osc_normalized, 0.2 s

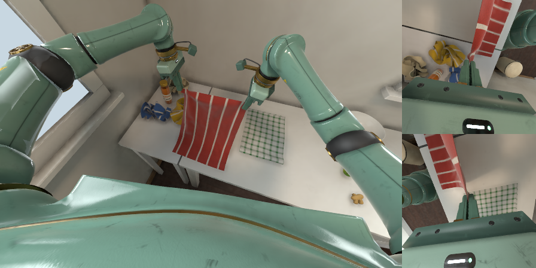R 485 -114 287, 2 16 -99, 98 -18 -1, 2. L 533 158 306, -4 -17 -98, -98 18 1, 2. Base. Head 8 60. Camera 107 9 685, 50 7 -87, 14 -99 0

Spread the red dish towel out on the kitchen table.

[0.057, -0.014, -0.104, -0.013, -0.051, -0.001, 1.00, 0.060, -0.011, -0.105, -0.001, -0.051, 0.004, 1.00, 0.000, 0.000, 0.000, 0.000, 0.000]
